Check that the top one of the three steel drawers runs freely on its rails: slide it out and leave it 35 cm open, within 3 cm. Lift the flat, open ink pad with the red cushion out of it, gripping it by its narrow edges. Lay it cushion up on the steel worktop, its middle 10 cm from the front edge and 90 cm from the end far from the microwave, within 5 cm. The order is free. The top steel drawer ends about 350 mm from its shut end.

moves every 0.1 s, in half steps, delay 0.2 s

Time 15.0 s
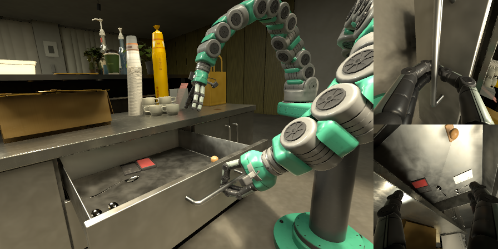C512 R502524438463592484527494404126t500425646i512574647m488574647e574427470 L524568365443564552457423548000t500505643i512499646m488500645e601475346

R432572446491498518500
R426572453490498520500
R424580469491498518500
R420580474491498518500
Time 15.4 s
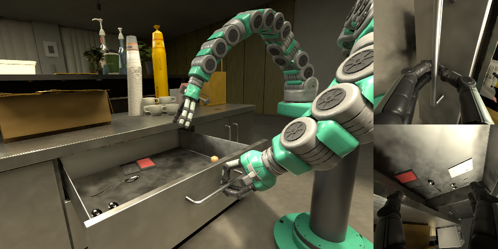C512 R490535425455587479529492405126t500425646i512574647m488574647e568439464 L524568365443564552457423548000t500505643i512499646m488500645e601475346

R420582488491498516500
R421582495493498517500
R423576500493498517500
R429574503491498516500
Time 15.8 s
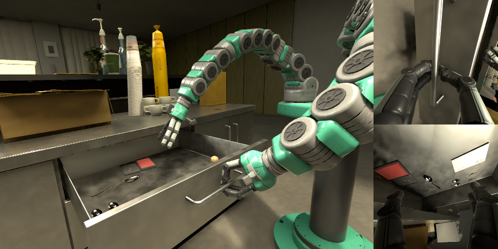C512 R474552420447581475530491405126t500425646i512574647m488574647e556460464 L524568365443564552457423548000t500505643i512499646m488501645e601475346

R442560507494498513500
R455542506495498511500
R476524506
Lt500484491i500520489m500516491
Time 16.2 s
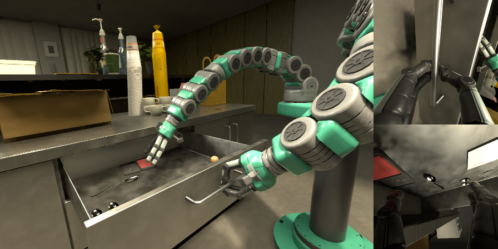C512 R458567420440574471532490406126t500425646i512574647m488574647e546483468 L524568365443564552457423548000t500505643i512499646m488501645e601475346

Li500519490
hold
R496502499
R485512500
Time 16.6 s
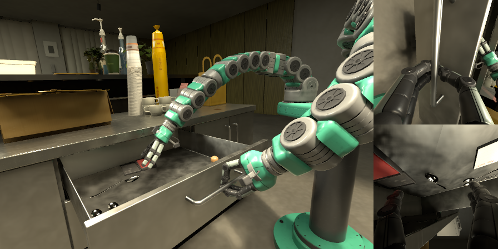C512 R456569420438573470533490406126t500425646i512574647m488574647e545485469 L524567365443564552457423548000t500505643i512499646m488500645e601475346

R471524500
R460536501
R458540501
R465536501
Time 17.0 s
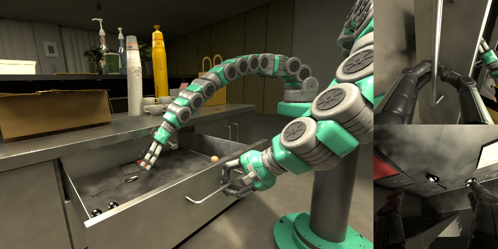C512 R453571420438573470533490406126t500425646i512574647m488574647e544490470 L524567365443564552457423548000t500505643i512499646m488500645e601475346

R473532501
R483530502e497546495
R491528502e499528489
R496522501e501516490
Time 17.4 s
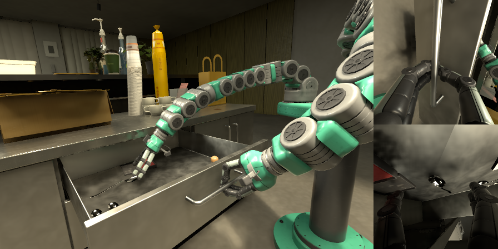C512 R446579420439573470533490406126t500425646i512574647m488574647e540509472 L524567365443564552457423548000t500505643i512499646m488500645e601475346

R500522500e503512490
R511514499500500500500e503488488
R523506498502500499500e506462485
R529504506502500492500e504456493
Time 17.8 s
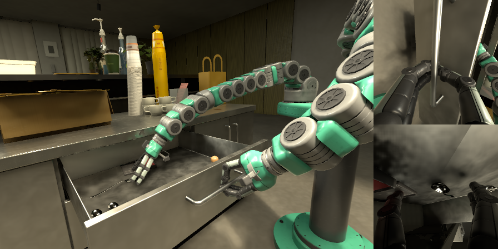C512 R445584421438573470533490406126t500425645i512574647m488574647e540512470 L524567365443564552457423548000t500504643i512499646m488500645e601475346

R535502510503500488500t500502501e502460499
R540502519505500483500
R545502525508500479500
R547502532509498475500t500502501
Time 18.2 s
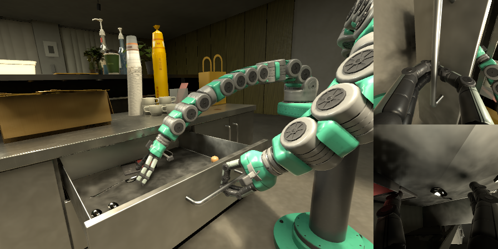C512 R450584421441575471533491406126t500424645i512574647m488574647e541503468 L524567365443564552457423548000t500504643i512499646m488500645e601475346

R549502532509498475500t500502501
R550502528509498475500
R552502523509498474500
R555502517509496474500
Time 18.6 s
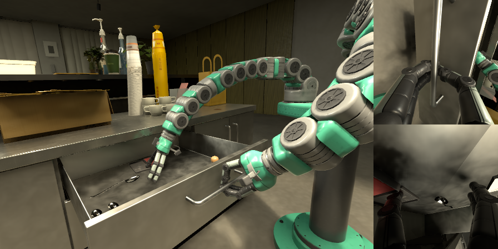C512 R461584428453585476533492406126t500424646i512574647m488574647e542492471 L524567365443564552457423548000t500504643i512499646m488500645e601475346

R562502509509494474500
R566502500509492474500t500503501
R570502494510492472500
R571502482509492474500
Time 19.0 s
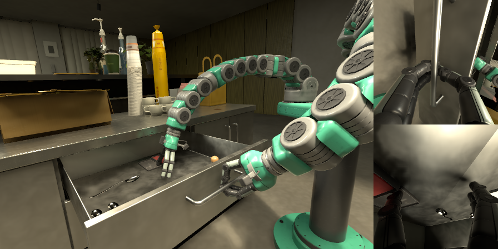C512 R472584431467592481535494407126t500424645i512574647m488574647e542488471 L524567365443564552457423548000t500504643i512499646m488500645e601475346

R571502470508492477500
R568502458507492483500t500504501
R563500451506492485500
R564502449504492487500
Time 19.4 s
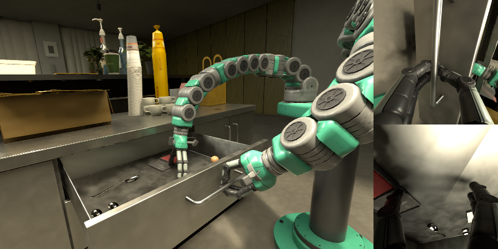C512 R489585427485598488540495408126t500424645i512574647m488574647e546485466 L524567365443564552457423548000t500504643i512499646m488500645e601475346

R560502448503492488500
R552502456503494490500
R541502464503494490500
R524502480
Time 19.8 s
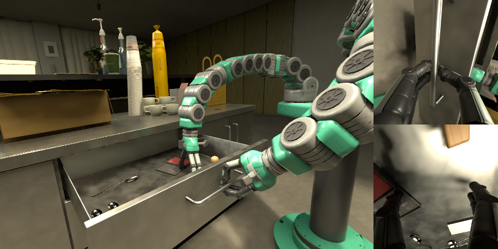C512 R501585417493599491544495411126t500425645i512574647m488574647e550485458 L524567365443564552457423548000t500504643i512499646m488500645e601475346

hold
R501500496
Rt500503502
R499496498
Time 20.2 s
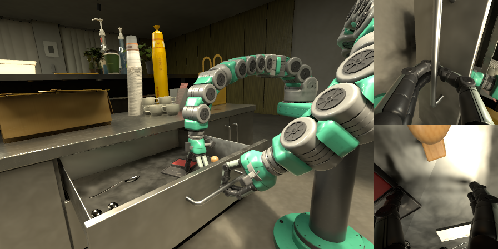C512 R506585414496600493546495411126t500425645i512574647m488574647e551486456 L524567365443564552457423548000t500504643i512499646m488500645e601475346

R494480498
R490462499
R485452510498494501500t500501500
R483454522499488504500t500498499
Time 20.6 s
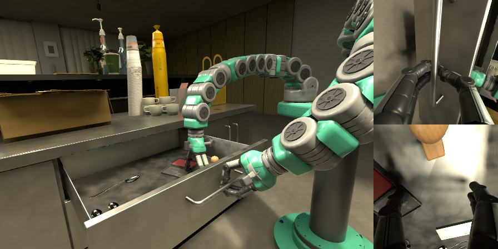C512 R505583414496600492546495411126t500427647i512574647m488574647e551485456 L524567365443564552457423548000t500504643i512499646m488500645e601475346

R480466542499480504500
R480478557498472506500
R477484566496468507500e492460550
R476482564495466509500
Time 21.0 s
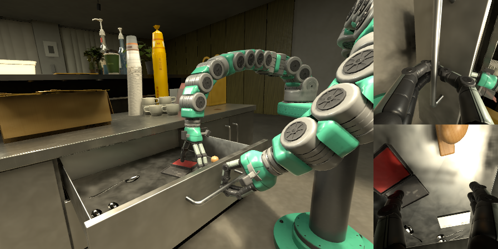C512 R501574422494599490557495418126t500426646i512574647m488574647e550476463 L524567365443564552457423548000t500504643i512499646m488500645e601475346

R477484566498466508500
R476480566498466508500
R479482561498468508500
R483488555496472505500
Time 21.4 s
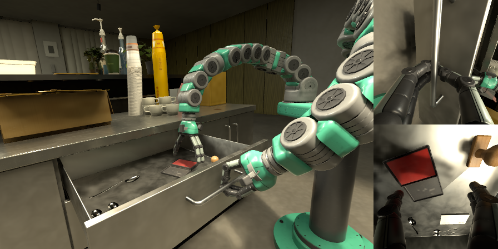C512 R496570435490598486576498435126t500425646i512574647m488574647e549469474 L524567365443564552457423548000t500504643i512499646m488500645e601475346

R488492544497478503500
R489492532499484504500
R493494517
hold
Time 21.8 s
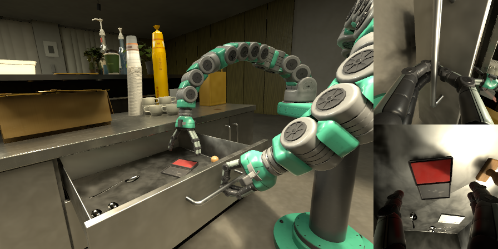C512 R493568444490598482586500448126t500425646i512574647m488574647e548466482 L524567365443564552457423548000t500504643i512499646m488500645e601475346

hold
hold
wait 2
R500520500500498500500t500502500i500499500m500499500
R500542500t500507502i500495502m500495502
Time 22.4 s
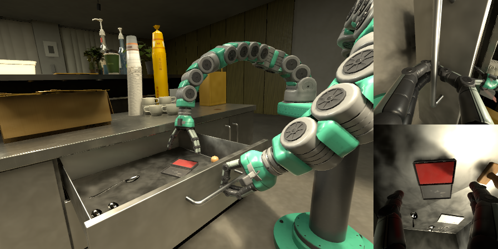C512 R493568445489598482586500449126t500425646i512574647m488574647e548466483 L524567365443564552457423548000t500504643i512499646m488500645e601475346

R499554502t500501500i500498500m500498500
R499550502t500504501i500496501m500496501
R500544500t500512503i500490502m500490502
R502538501t500500499i500501500m500501500
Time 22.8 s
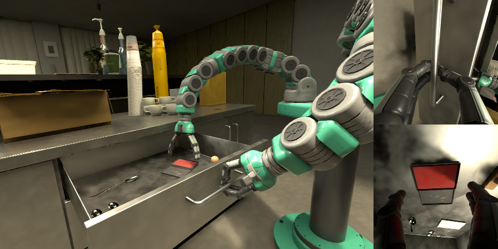C512 R493577445490598482586500450124t500429647i512570648m488570648e545473483 L524567365443564552457423548000t500504643i512499646m488500645e601475346

R502534501t500506501i500496501m500496501
R502532501t500493497i500505498m500505498
R500520500t500502500i500498500m500498500
Rt500494498i500503498m500503498
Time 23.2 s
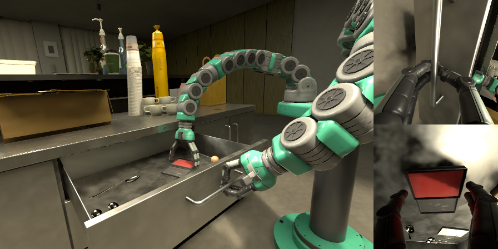C512 R493584445490598482586500450115t500434647i512567648m488567648e544479483 L524567365443564552457423548000t500504643i512499646m488500645e601475346

R500502500
Rt500501499i500501499m500501499
Rt500505499i500497499m500497499
Ri500496500m500496500
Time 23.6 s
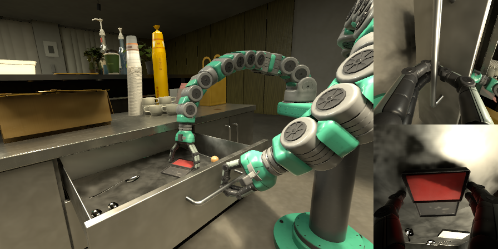C512 R493585445490598482586500450120t500432646i512568647m488568647e544480483 L524567365443564552457423548000t500504643i512499646m488500645e601475346

Rt500504500i500496500m500496500
Ri500495500m500495500
Rt500502500
Rt500502500i500495500m500495500
Rt500498500i500495500m500501500
Rt500500501i500499500m500499500
Rt500510502i500493501m500493501
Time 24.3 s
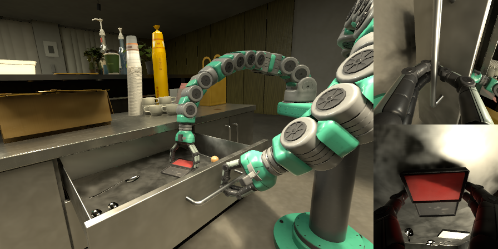C512 R493585445490598482586500450108t500436645i512561646m488561647e544480483 L524567365443564552457423548000t500504643i512499646m488500645e601475346

Rt500522502i500486502m500484502
Rt500528501i500480502m500479502
R502498501
R500488500t500527500i500478501m500477501
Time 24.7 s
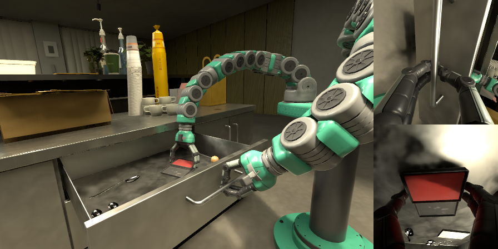C512 R493585445490598482586500450105t500438646i512560646m488560647e544480483 L524567365443564552457423548000t500504642i512499646m488500645e601475346

R500476500
R500462500
R500456500
R500456500
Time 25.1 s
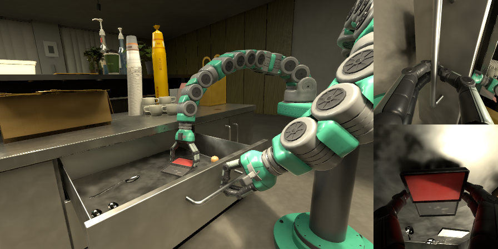C512 R493583445489598482586500450104t500439646i512560647m488560647e545478483 L524567365443564552457423548000t500504642i512499646m488500645e601475346

R499464502
R500480500
R498492499
hold
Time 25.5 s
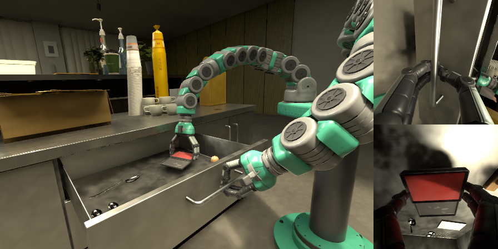C512 R493575445489598482586500450104t500439646i512560647m488560647e546471483 L524567365443564552457423548000t500504642i512499646m488500645e601475346

hold
R499476498 Lt500489494i500514493m500513494
R495450496500504500500 Lt500496498i500505498m500504498
R493420496500508500500 Lt500501500i500499500m500499500
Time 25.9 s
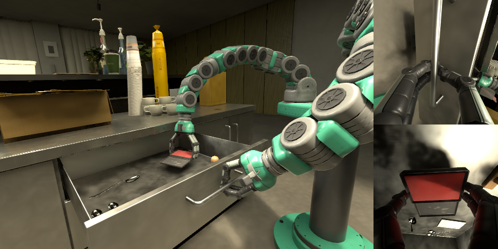C512 R493574445490598482586500450104t500439646i512560647m488560647e546470483 L524567365443564552457423548000t500504642i512499646m488500646e601475346

R495404496498514499500 Lt500501500
R497388495498516499500 Lt500502500i500499499m500499499
R497386495500518500500 Lt500503500i500500499m500499499
R492386498500520500500 Lt500507501i500495499m500494499
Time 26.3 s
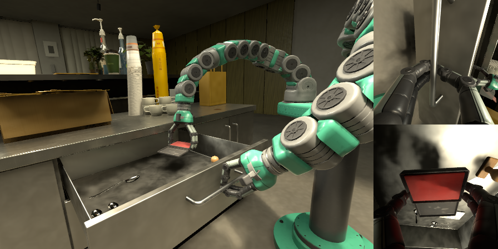C512 R491560444488598482584500445104t500439646i512560647m488560647e549461483 L524567365443564552457423548000t500505643i512496648m488497647e601474346

R484388506500524500500 L502498499t500514502i500486498m500484499
R466412524501530498500 Lt500515502i500481498m500479499
R447440541500536500500 L499500504m500484500
R430474559500538500500 L487502517t500504501i500493501m500494501
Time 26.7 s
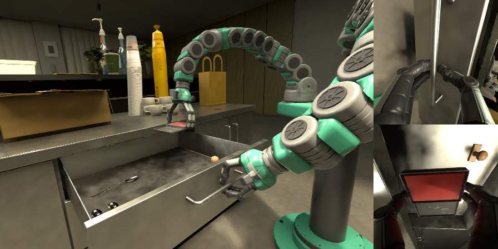C512 R489534445485598484573500432104t500439646i512560646m488560647e552444483 L524566364443564551457423548010t500515644i512487646m488488646e602474346

R421500569499540502500 L475502530i500500501
R415516574499540502500 L463502544t500503502m500502501
R418518573498538501500 L459502549t500506502
R422518566499536502500 L460502547t500507503
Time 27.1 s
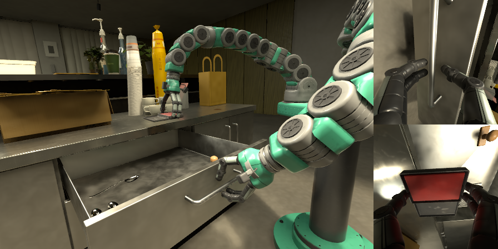C512 R475530457481598489552500414104t500439646i512560646m488560647e543450491 L521566367443564551457423548023t500517644i512477646m488478646e598474349

R432518558499532502500e459564514 L468502539t500508503i500501500m500501500
R447518543499524504500e473552501 L480500526t500508503
R463520529499516504500e482546497 Lt500508502
R480522513501508502500
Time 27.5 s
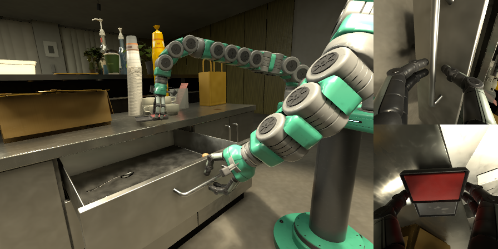C512 R460534471479598493530499405104t500439646i512560646m488560647e534464495 L514567375443564551457424548024t500520645i512479646m488479647e593474355

R488524505 Lt500507501
R494514498
hold
hold
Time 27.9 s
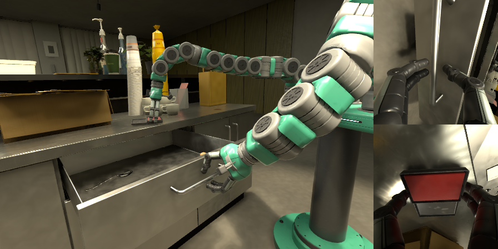C512 R456538474478597494525500403104t500439646i512560646m488560647e532472495 L514567376443564551457424548027t500522646i512479646m488479647e593474355

hold
Rt500514501i500489501m500489501
Rt500501500i500500501m500500501
Rt500499500i500501500m500501500
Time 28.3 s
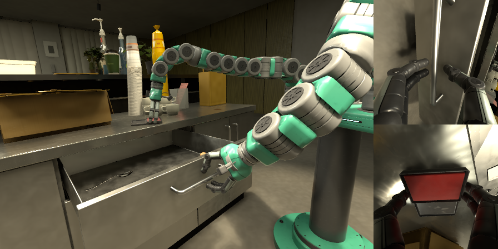C512 R456538474477597494525500403104t500438646i512560646m488560647e532472495 L514567376443564551457424548027t500523646i512479646m488479647e593474355

Rt500499500i500502500m500502500 Lt500504501
Rt500498500i500501500m500501500
Rt500498500i500502500m500502500
Rt500493500i500509500m500508500
Rt500493500i500510500
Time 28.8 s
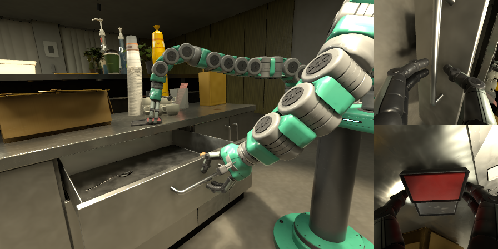C512 R456538474477597494525500403111t500435645i512563646m488563647e532471495 L514567376443564551457424548027t500523646i512479646m488479647e593474355

Rt500495500i500506500
Ri500501500
Ri500498500 Lt500503501
hold
R506488502t500496500i500503500m500504500 L505492497
R512466503i500504500 L516480488
